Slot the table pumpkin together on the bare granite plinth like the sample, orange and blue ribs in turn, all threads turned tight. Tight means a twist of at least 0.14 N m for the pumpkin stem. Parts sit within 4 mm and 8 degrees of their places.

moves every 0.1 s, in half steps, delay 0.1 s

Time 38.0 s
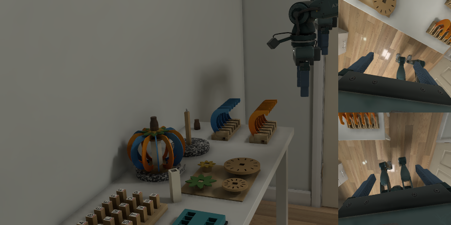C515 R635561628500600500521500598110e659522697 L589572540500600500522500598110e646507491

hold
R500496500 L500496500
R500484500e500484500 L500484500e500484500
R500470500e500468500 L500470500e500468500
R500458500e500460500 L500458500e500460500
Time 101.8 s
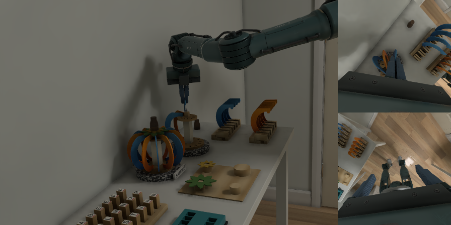C515 R649532619500600500589500547110e718492645 L504593600499596526600499506002e541539519

L501522497
Le499492498
hold
hold
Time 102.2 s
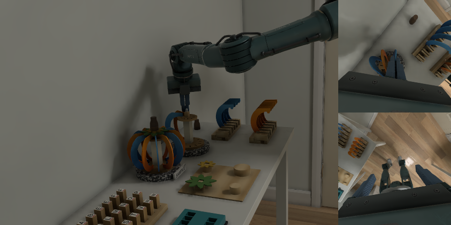C515 R649532619500600500589500547110e718492645 L504597599500597526600499506002e541539519

hold
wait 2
L500506500
L500512500
L501514502500502500500
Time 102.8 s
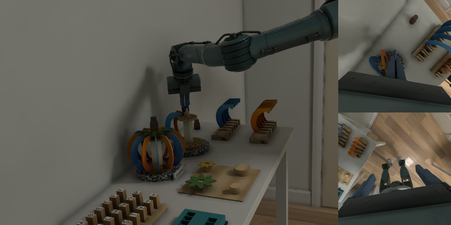C515 R649532619500600500589500547110e718492645 L504598599500597526600499506002e541540520

L500512500
L500508500
hold
hold
hold
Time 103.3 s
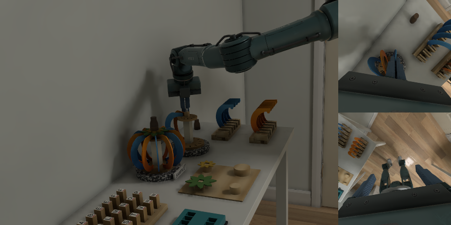C515 R649532619500600500589500547110e718492645 L504600599500597526600499505002e541540520

L500502500500500500511
hold
hold
hold
hold
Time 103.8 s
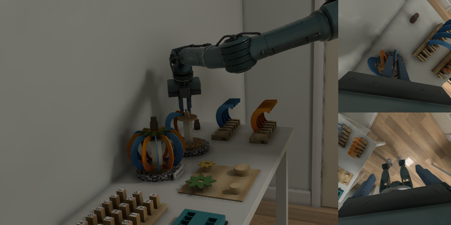C515 R649532619500600500589500547110e718492645 L504600599500597526600499505013e541540520

hold
L503464501500498500500
L510432501500494500500
L538432499498480501500
L571454496498466501500
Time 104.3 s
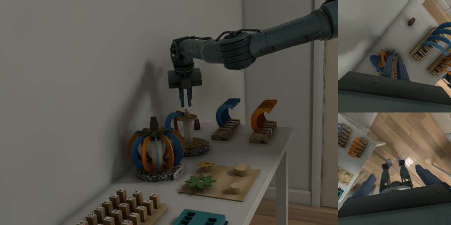C515 R649532619500600500589500547110e718492645 L508589599498597526599499513013e540537517

L590484497498456501500
L601508495499450498500
L604520496498448497500
L604520496498448497500
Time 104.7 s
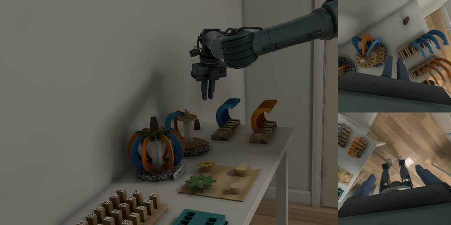C515 R649532619500600499589500547110e718492645 L530589599489597522588500547013e540537512

L604520496499448498500
L603520494499448498500
L604520496498448497500
L601520495498448497500
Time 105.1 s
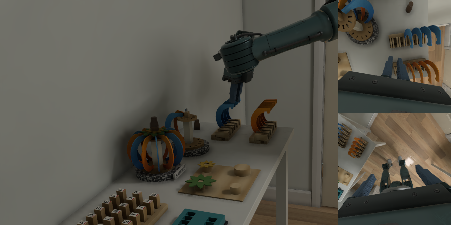C515 R649532619500600500589500547110e718492645 L553594598482597515564500577013e542543518

L586516497499456498500e512530546
L565512497499466498500
L536506498499482498500
L512502498499494498500
